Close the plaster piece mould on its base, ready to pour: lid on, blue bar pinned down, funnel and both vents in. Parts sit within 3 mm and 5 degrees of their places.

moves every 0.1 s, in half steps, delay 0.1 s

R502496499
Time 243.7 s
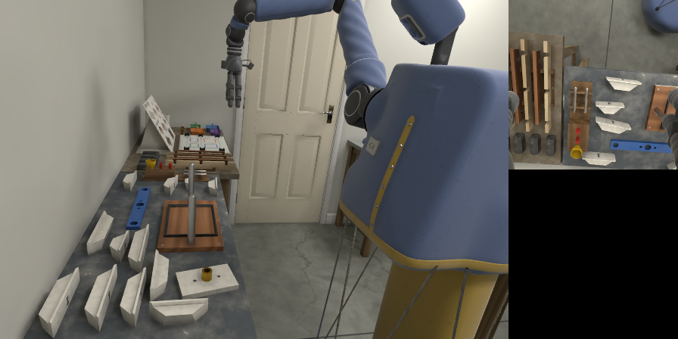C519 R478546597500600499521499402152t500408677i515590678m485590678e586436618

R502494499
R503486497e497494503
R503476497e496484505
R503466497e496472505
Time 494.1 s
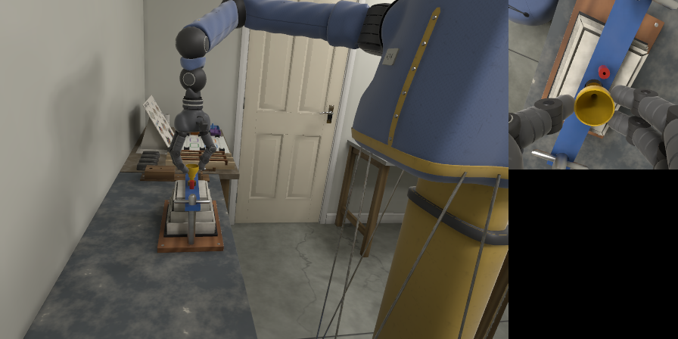C519 R458586492502600499415501448035t500470676i515528678m485526678e479461591

R504498499
R504500499
R504504499m500497500
R502506499
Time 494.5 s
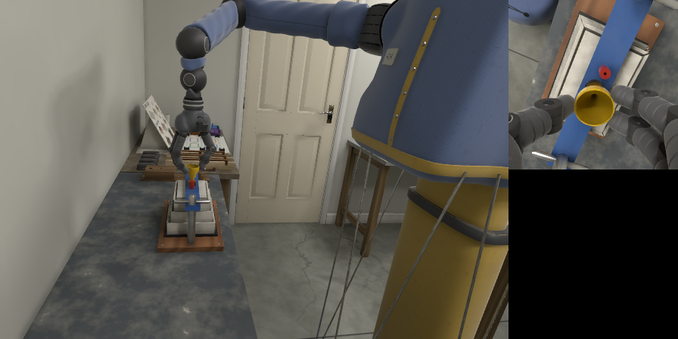C519 R458586493502600499415501448035t500470676i515528678m485526678e479461591

R503508497
R503510497
R504510499
R502508499
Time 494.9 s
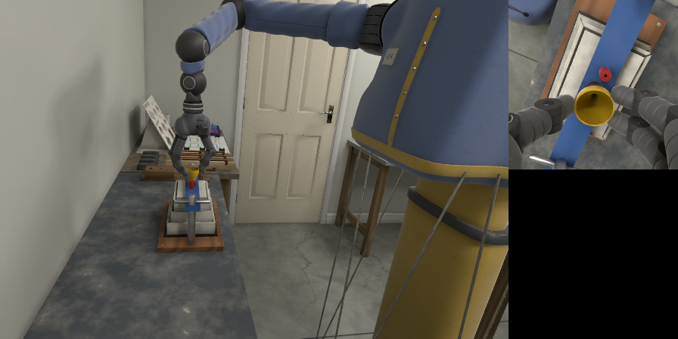C519 R458589492502600499415501448035t500470676i515528678m485527678e479463591

hold
hold
hold
Rt500502500i500498500m500498500
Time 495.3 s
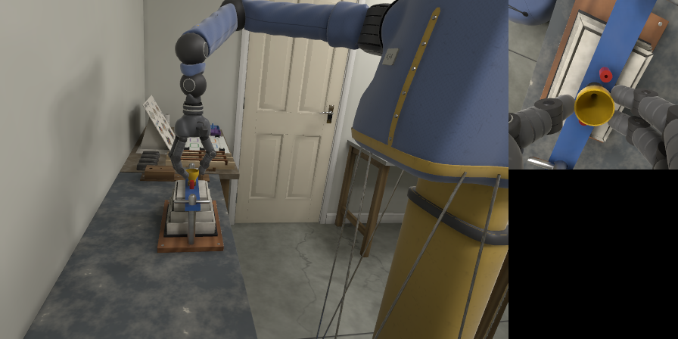C519 R458590492502600499415501448035t500470676i515528678m485527678e479464591

Rt500501500i500499500m500499500
Rt500498500i500501500m500502500
Rt500497500i500503500m500503500
Rt500496500i500504500m500504500
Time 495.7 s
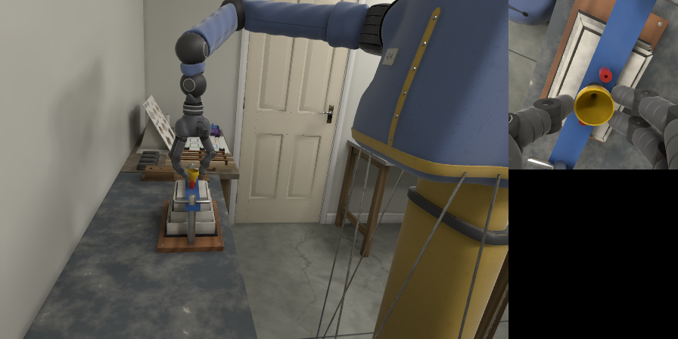C519 R458590492502600499415501448037t500468677i515529678m485528679e479464591

Rt500495500i500506500m500508500
Rt500497500
Rt500498500
hold
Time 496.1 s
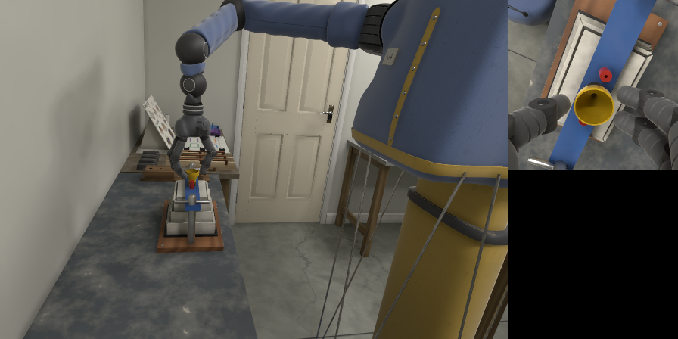C519 R458590492502600499415501448049t500464677i515534679m485535679e479464591

hold
R504492499
R504480499e505488505
R504456495e505474504
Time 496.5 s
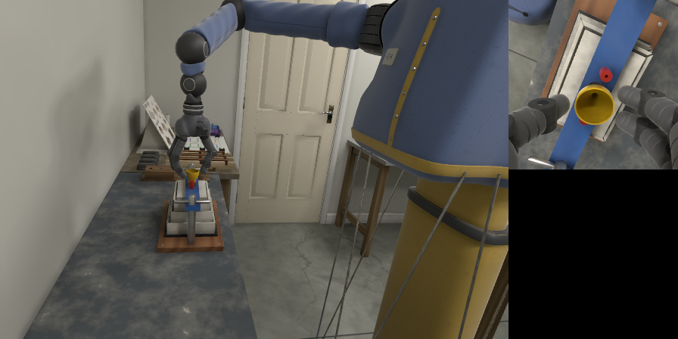C519 R458589493502600499415501448050t500463677i515535679m485536679e479463591

R505432489500502500500e506464502
R512410474500506500500e504456499
R519398455502508501500e494450477
R526398437502510501500e486446461
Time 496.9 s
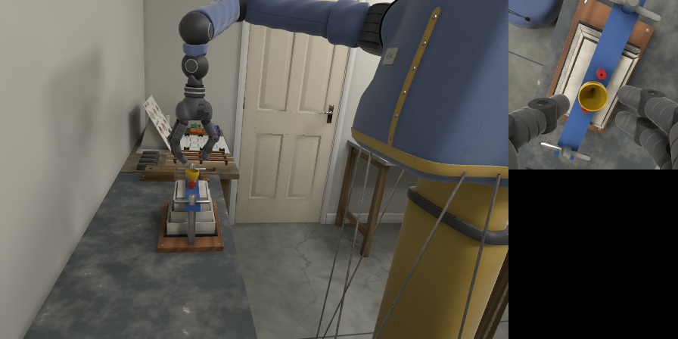C519 R460571488501600499413500451050t500463677i515535679m485536679e479453589

R532404426502512501500e481446449
R532418426502512501500e482438439
R530436432502510501500e488420438
R523462448502508501500e494426446
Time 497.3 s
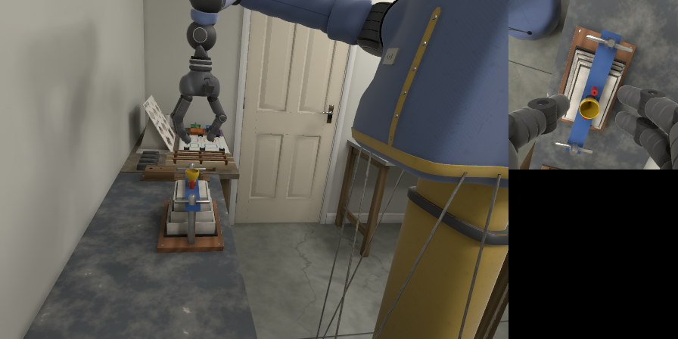C519 R465556475500600500409500458050t500463677i515535679m485536679e476443580

R515486469500506500500e499452466
R508500486e501480488
hold
hold
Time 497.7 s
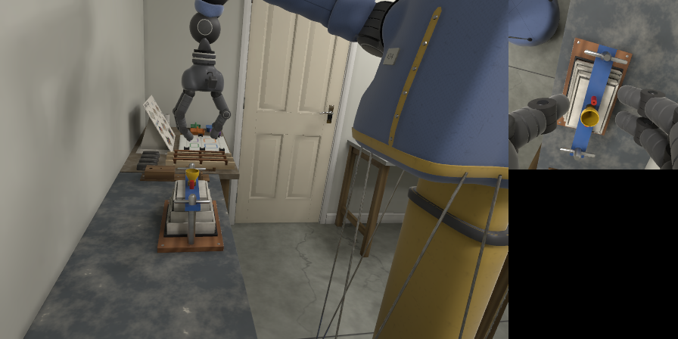C519 R468553469500600500408500461050t500463677i515535679m485536679e475431570

hold
hold
hold
hold
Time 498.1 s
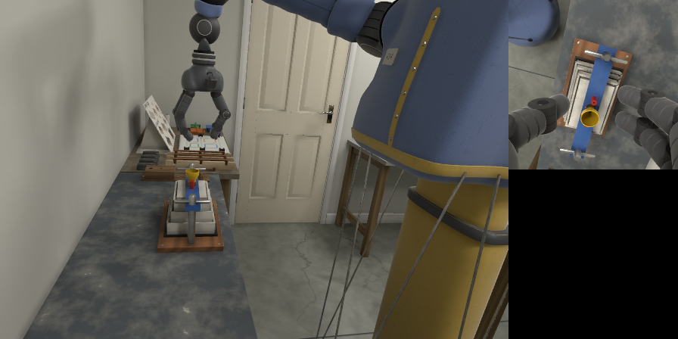C519 R468553469500600500408500461050t500463677i515535679m485536679e475431570

R505498497
hold
hold
hold
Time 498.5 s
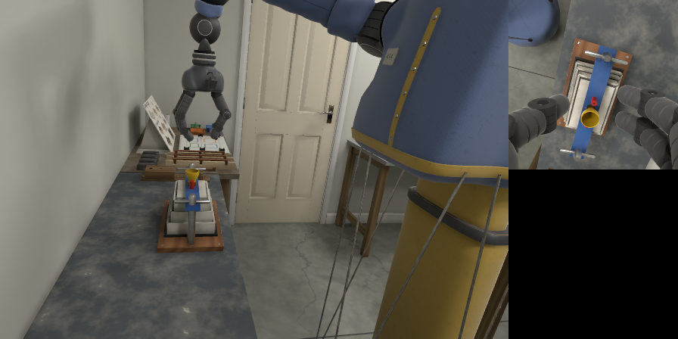C519 R468553469500600500408500461050t500463677i515535679m485536679e475431570

hold
hold
hold
hold
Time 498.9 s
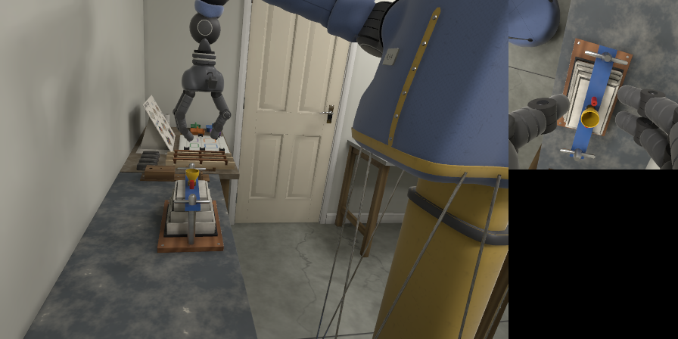C519 R468553469500600500408500461050t500463677i515535679m485536679e475431570

hold
hold
hold
hold
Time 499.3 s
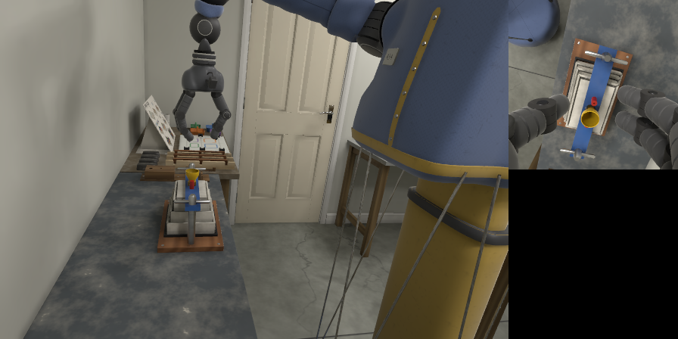C519 R468553469500600500408500461050t500463677i515535679m485536679e475431570

hold
hold
hold
hold
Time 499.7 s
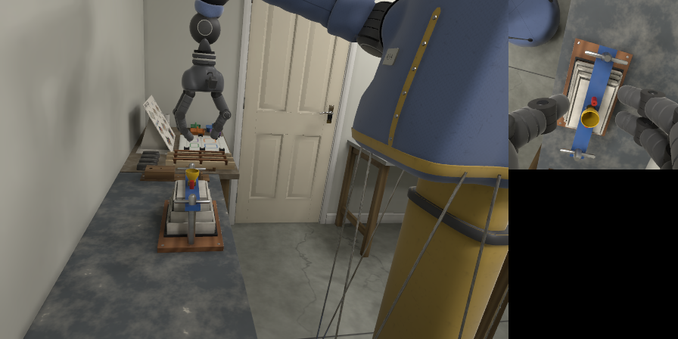C519 R468553469500600500408500461050t500463677i515535679m485536679e475431570

done
